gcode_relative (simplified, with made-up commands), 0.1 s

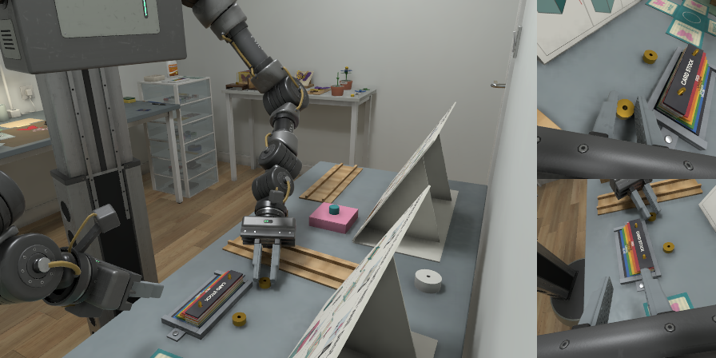R 489 -188 118, -21 76 -62, 96 27 0, 37. L 508 48 24, 51 -65 -56, -79 -62 1, 22. Base. Camera 990 -407 487, -66 65 -37, 71 70 -3

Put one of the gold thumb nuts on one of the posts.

T2 G91 G1 X0.0 Y0.0 Z0.0 A0.0 B0.0 C0.0 S17.0
